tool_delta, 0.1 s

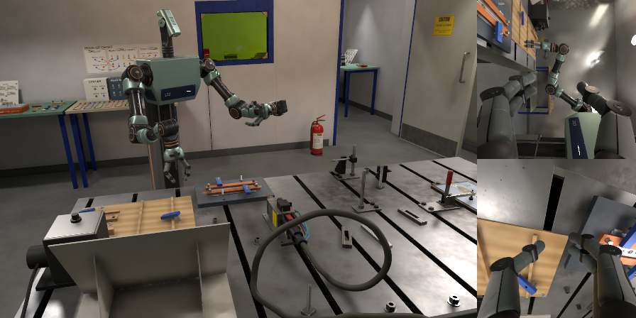R -292 615 1468, 12 99 -7, 88 -7 47, 36, tips 0 -27 145, 12 26 147, -12 26 147. L 36 413 1794, -78 4 -62, -7 -100 3, 64, tips 0 41 146, 12 -40 147, -12 -40 147. Base. Camera 707, -1 34 94, 100 4 0

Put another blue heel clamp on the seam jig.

R506439495498497490501t500500500i500500500m500500500 L500500500500500500499t500499500i500500500m500500500 B500500500
